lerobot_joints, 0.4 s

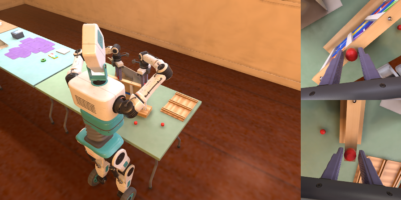R joints 119 16 -112 88 119 -79 149, 466 -49 312, 0 0 -100, 100 8 0, 38. L joints 93 43 -77 107 97 -104 -140, 428 182 312, 0 0 -100, -43 -90 0, 37. Torso joints 393. Base. Camera -609 -839 1334, 62 42 -66, 57 -82 1
{"right_j1.pos": 118.7, "right_j2.pos": 15.9, "right_j3.pos": -111.7, "right_j4.pos": 87.8, "right_j5.pos": 118.7, "right_j6.pos": -79.3, "right_j7.pos": 149.3, "right_grip.pos": 29, "left_j1.pos": 93.3, "left_j2.pos": 43.0, "left_j3.pos": -76.9, "left_j4.pos": 107.2, "left_j5.pos": 97.1, "left_j6.pos": -103.9, "left_j7.pos": -140.2, "left_grip.pos": 29, "t1.pos": 393.4, "forward.pos": 0.0, "left.pos": 0.0, "turn_left.pos": 0.0}

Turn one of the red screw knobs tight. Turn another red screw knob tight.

{"right_j1.pos": 113.8, "right_j2.pos": 17.6, "right_j3.pos": -104.8, "right_j4.pos": 87.8, "right_j5.pos": 113.2, "right_j6.pos": -84.2, "right_j7.pos": 100.4, "right_grip.pos": 29, "left_j1.pos": 95.0, "left_j2.pos": 43.2, "left_j3.pos": -78.7, "left_j4.pos": 107.1, "left_j5.pos": 98.1, "left_j6.pos": -102.8, "left_j7.pos": -86.4, "left_grip.pos": 29, "t1.pos": 391.2, "forward.pos": -0.2, "left.pos": 0.0, "turn_left.pos": 0.0}
